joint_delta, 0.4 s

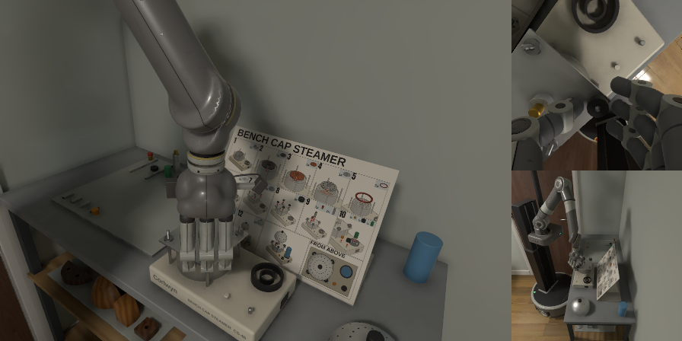R joints -24 34 -43 126 32 40 55, 472 -100 941, 0 0 -100, -43 -90 0, 34, tips 0 -28 176, 30 25 178, 0 29 179, -30 24 178. Torso joints 834. Base. Camera 282 -511 1342, 51 73 -45, 84 -54 7

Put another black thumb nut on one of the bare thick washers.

R494494492500490506505501t500499500i500503500m500500500r500503500 B500500500
